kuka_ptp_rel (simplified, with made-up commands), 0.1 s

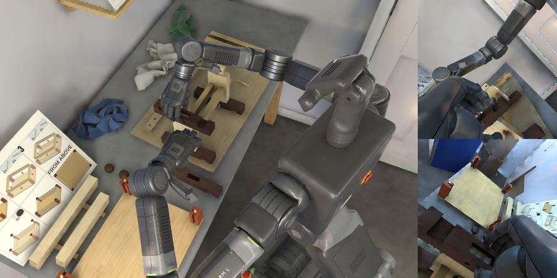R joints 82 1 -58 63 93 -87 -48, 486 108 236, 1 1 -100, -29 96 1, 30, tips 15 24 124, 21 69 125, 3 70 125, -12 69 121, -28 66 110. L joints -5 80 35 129 132 -64 -42, 307 233 330, 23 -38 -89, -17 89 -42, 42, tips 15 -18 125, 21 -76 126, 4 -75 126, -12 -76 121, -28 -78 109. Torso joints 292. Base. Camera -130 575 1223, 40 -38 -83, -72 -69 -3

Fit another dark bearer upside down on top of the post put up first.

R: PTP_REL {A1 -0.36, A2 0.21, A3 -0.08, A4 0.39, A5 -0.14, A6 0.17, A7 0.01}
R: GRIP(15.5)
L: GRIP(42.8)
